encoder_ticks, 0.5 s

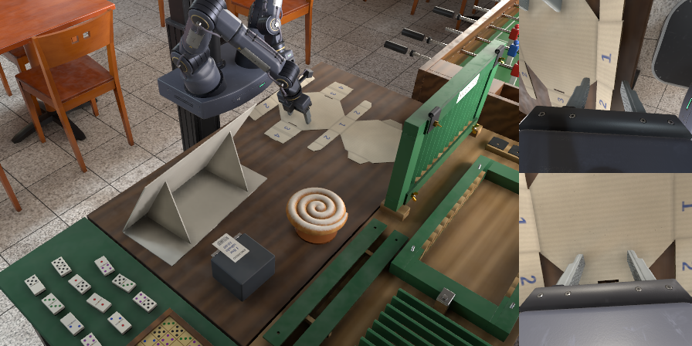R joints -1 37 10 101 -6 42 -76, 467 -73 17, 0 38 -93, 100 1 0, 70. L joints -52 24 -6 136 -62 32 9, 318 38 40, 41 0 -91, -91 0 -41, 51. Torso joints 418. Base. Camera 1296 -1232 1046, -49 55 -68, 75 66 0
2038,2474,2165,3199,1975,2523,1179,70,1451,2326,1977,3593,1345,2416,2154,51,418,0,0,2048

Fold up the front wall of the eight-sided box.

2037,2481,2161,3203,1973,2512,1182,70,1399,2381,1931,3601,1204,2381,2321,51,417,0,0,2048
